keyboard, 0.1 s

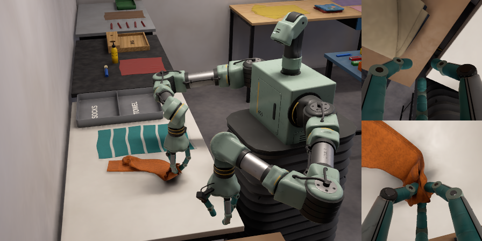R -33 910 1338, -1 100 1, 68 1 -73, 12, tips 0 -12 147, 12 7 147, -15 9 147. L 108 845 991, 0 100 0, -94 0 33, 38, tips 0 27 147, 23 -14 146, -24 -13 146. Base. Camera 977, -1 47 88, 100 2 0

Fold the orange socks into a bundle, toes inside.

R> x12 thumb 0 1 0 index -1 -1 0 middle 2 -1 0 L> x1
